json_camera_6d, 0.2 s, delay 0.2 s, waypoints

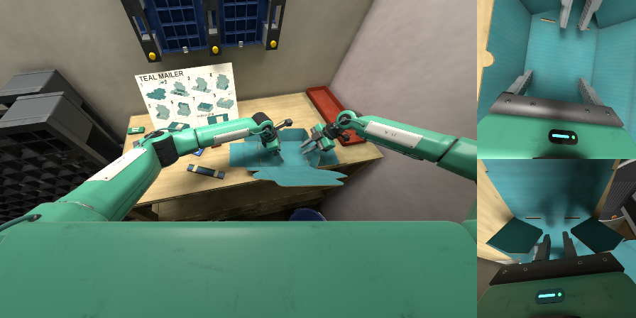R 304 -45 743, -50 47 73, 17 88 -45, 25. L 197 -41 769, 52 45 72, 1 84 -54, 95. Base. Head 0 57. Camera 657, 0 -54 -84
{"right": {"position": [0.304, -0.045, 0.743], "rotation": [0.852, 0.100, 0.514, 0.167, 0.879, -0.447], "gripper": 0.025}, "left": {"position": [0.197, -0.041, 0.769], "rotation": [0.854, -0.288, -0.432, 0.012, 0.843, -0.538], "gripper": 0.095}, "base": [0.000, 0.000, 0.000], "head": [-0.003, 0.999]}

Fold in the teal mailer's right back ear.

{"right": {"position": [0.253, -0.048, 0.752], "rotation": [0.865, 0.217, 0.452, 0.054, 0.856, -0.514], "gripper": 0.071}, "left": {"position": [0.155, -0.073, 0.713], "rotation": [0.859, -0.284, -0.426, 0.012, 0.842, -0.539], "gripper": 0.059}, "base": [0.000, 0.000, 0.000], "head": [-0.014, 0.995]}
